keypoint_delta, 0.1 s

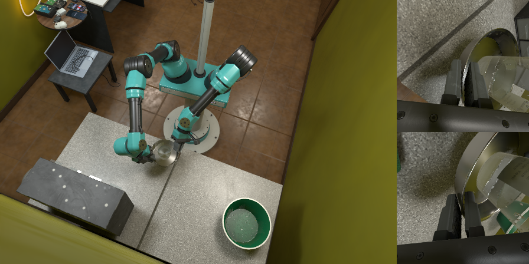R -134 1293 499, 58 82 4, 76 -56 33, 9. L -4 1291 557, -27 73 -63, -76 -56 -33, 10. Camera 1408, 7 89 45, 100 -8 0

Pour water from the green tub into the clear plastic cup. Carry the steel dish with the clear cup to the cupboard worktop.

R550500468510493508495503503 L544500481519502495504492491
